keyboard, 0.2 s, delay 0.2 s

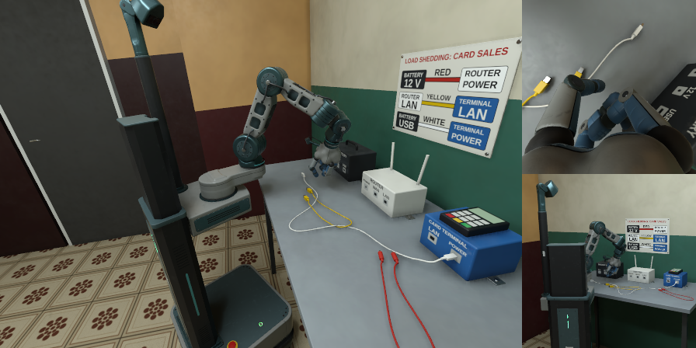R 227 423 953, -14 92 38, 98 7 20, 15, tips 0 -22 158, -23 0 97, 0 11 157, 15 0 128. Base. Camera 497, -4 39 92, 99 10 0

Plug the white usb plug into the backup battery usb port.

> a16 f3 w50 i4 q6 j7
